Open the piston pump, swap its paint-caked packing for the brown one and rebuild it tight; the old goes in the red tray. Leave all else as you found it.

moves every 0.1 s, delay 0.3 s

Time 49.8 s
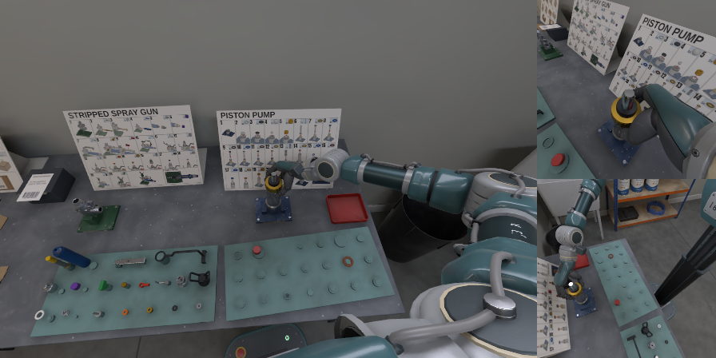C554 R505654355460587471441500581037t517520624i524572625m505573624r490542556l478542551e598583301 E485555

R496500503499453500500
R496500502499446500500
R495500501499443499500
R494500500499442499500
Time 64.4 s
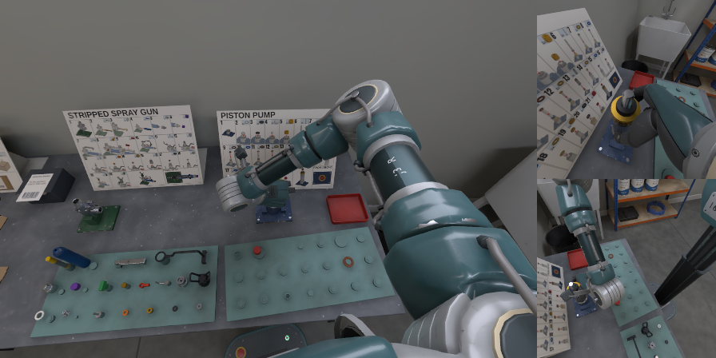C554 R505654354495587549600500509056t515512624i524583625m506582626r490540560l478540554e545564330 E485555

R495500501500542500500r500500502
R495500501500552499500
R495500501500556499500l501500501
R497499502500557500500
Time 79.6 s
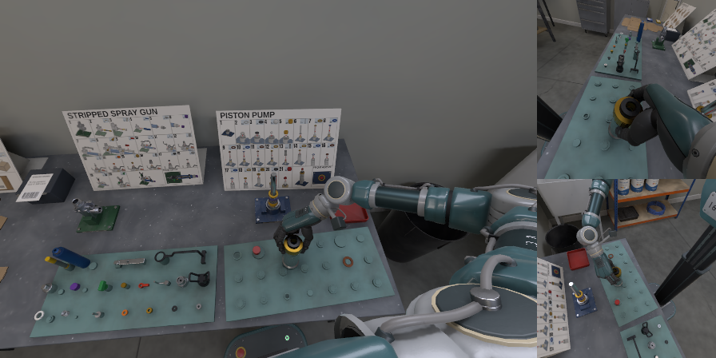C554 R519664310495589455401499510038t515521624i525573625m506574626r490543556l478542551e605583292 E485555

hold
hold
R499501499t502519496i498490498m500490497
Rt499500500i500499500m500499500
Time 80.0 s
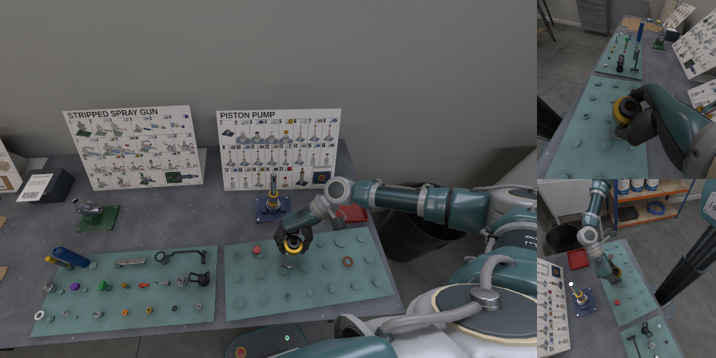C554 R519664310494589455401499510038t516521624i525573625m506574626r490543556l478542551e605583292 E485555

Rt500499500i500501500m500501500
Rt499500500i500502500m500502500
Rt500500499i500502500m500503500
Rt500498500i500502500m500503500
Rt500492500i499508500m500508500r500500503l500499503
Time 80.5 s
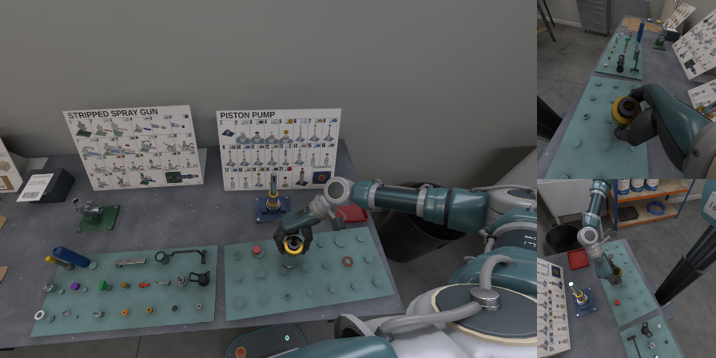C554 R519664310494589455401499510042t516518624i525575626m506574626r490543556l478542551e605583292 E485555

Rt499490500i499510500m500510500r500499504
Rt499493500i499507500m500506500r500498507l501498506
Ri499502500l500499503
Rr500501503l500500503
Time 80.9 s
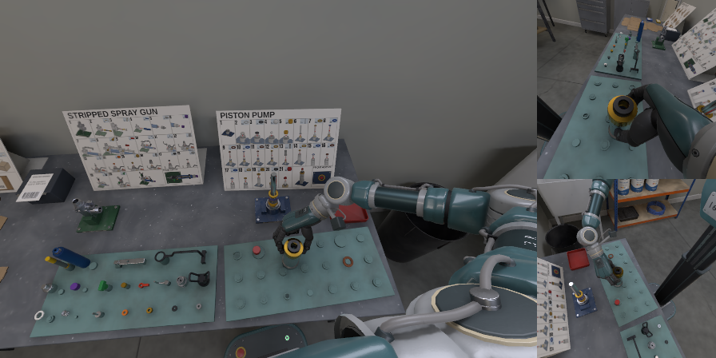C554 R519664310495589455401499510052t516513624i525580626m506580626r490542557l478541552e605583292 E485555

Rt500501500r500500502l500500502
R499493498r500500502
R499481499r500499503
R499468499r500500501l501500501
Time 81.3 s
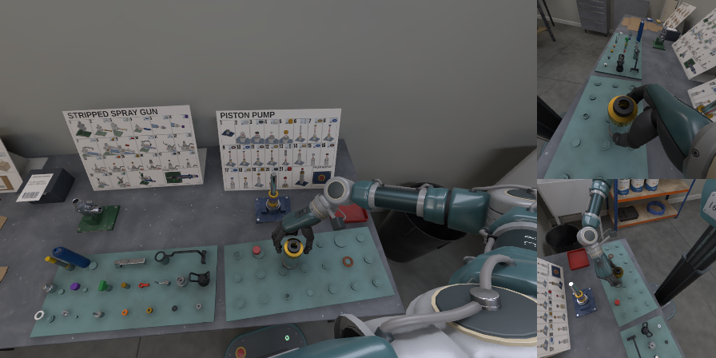C554 R519664310495589455401499510061t515508624i524584626m506585626r490541563l478540557e605583292 E485555

R499458499r500499501
R499460499
R499469500l500499501
R499481499
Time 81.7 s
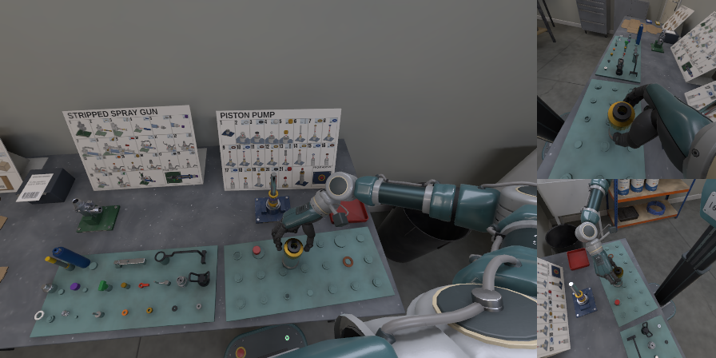C554 R519655310495589455401499510061t515509624i524584626m506585626r490541566l478540559e608577291 E485555

R499489499
R499494498
hold
R499498499
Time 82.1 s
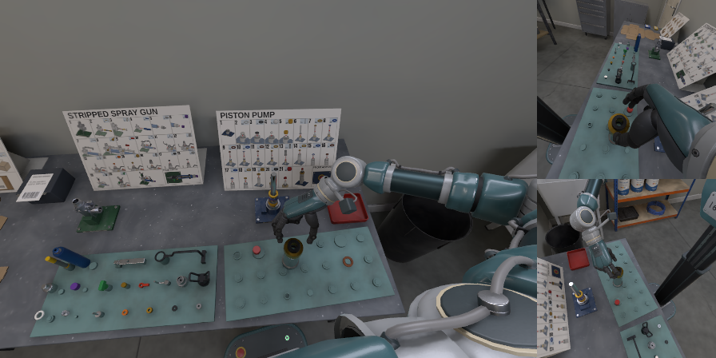C554 R519643310495589455401499510061t515509624i524584626m506585626r490540566l478539560e610573291 E485555

hold
hold
hold
Rt500499500i500501500m500499499
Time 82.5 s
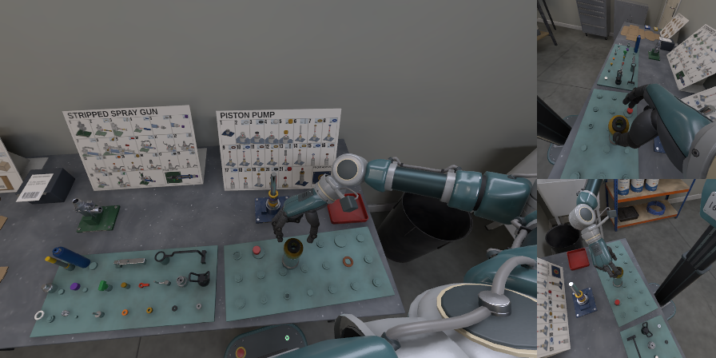C554 R519642310495589455401499510061t515509624i524584626m506585626r490540566l478539560e610573291 E485555

Rt500495501i498506501m499487495
Rt500487501i495514500m499469480
Rt500483499i494518498m500464463
Rt500485498i494514497m501474460
Rt500491498
Rm501497489
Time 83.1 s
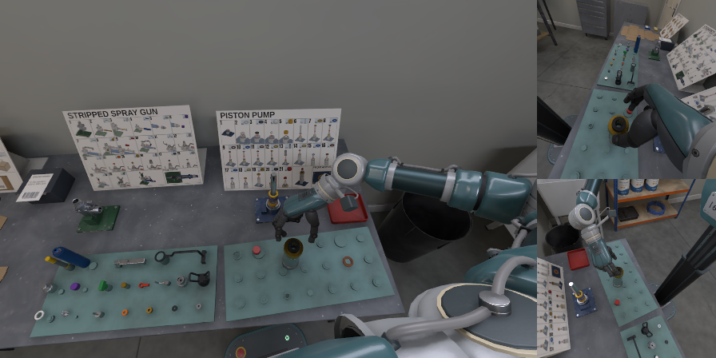C554 R519642310495589455401499510063t515500625i520595626m505561613r490540566l478539560e610573291 E485555

Rm500499494
Rm500501495
hold
hold
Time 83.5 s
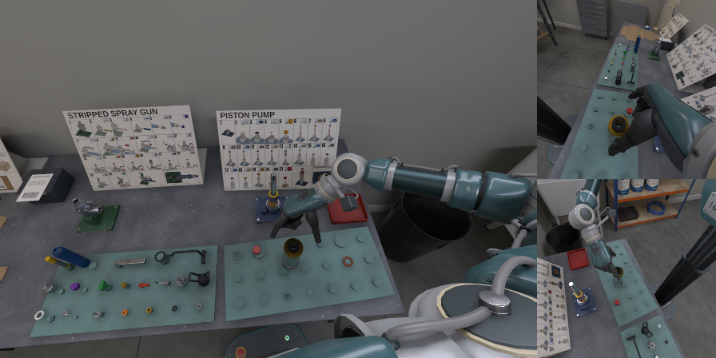C554 R519642310495589455401499510071t515488623i516605624m506543579r490540566l478539560e610573291 E485555

hold
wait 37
R499488499499500500500t500504501i499490502
R498475502498500500500t500509501i499484502
R495467512497500500500t500511501i500484501
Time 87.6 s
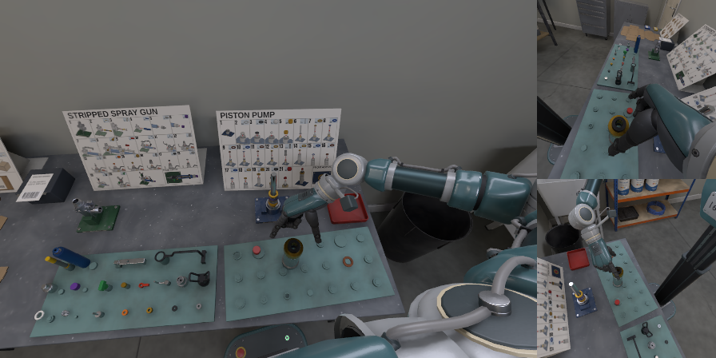C554 R519642310495589455401499510072t515488623i516605624m506544574r490540566l478539560e610573291 E485555

R492467524496500500500t500513500i500488500
R488477537t500512500i500489500e484503522
R486490545t500512500i500488500e477507527
R485497548t500512500i500495500
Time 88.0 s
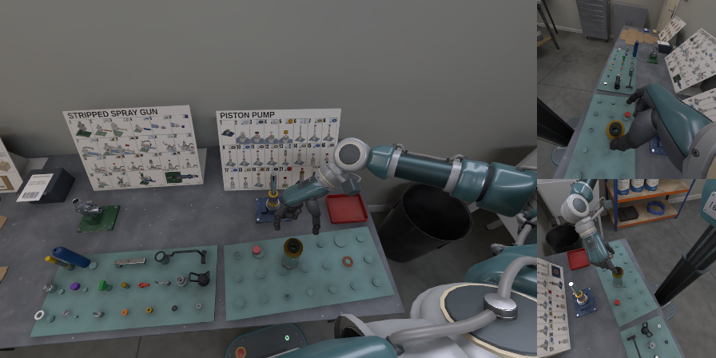C554 R517630316495587451401500510051t515500624i515587625m506544574r490540566l478539560e609571294 E485555

R485499548t500510500i500495500
R485500547t500507500i501491499m500500499r500501499l501500499
R485503546t500499500i500498500m500499500r500501500l501500500
R487513540t500501500
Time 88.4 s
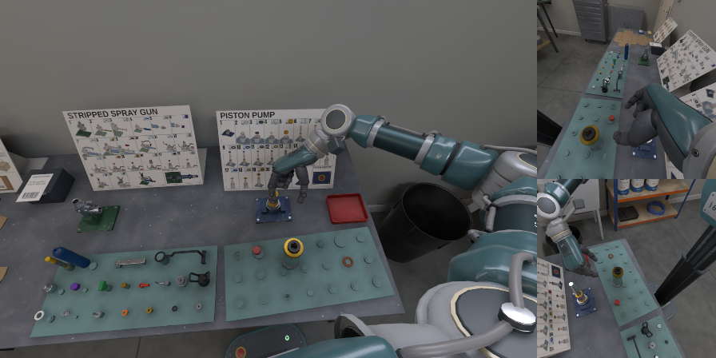C554 R511627336495586450401500510031t515515624i515578626m506544574r490540566l478539560e597575305 E485555

R490526532t500501500m500500501
R495539517e475513510
R498546504
R501542498
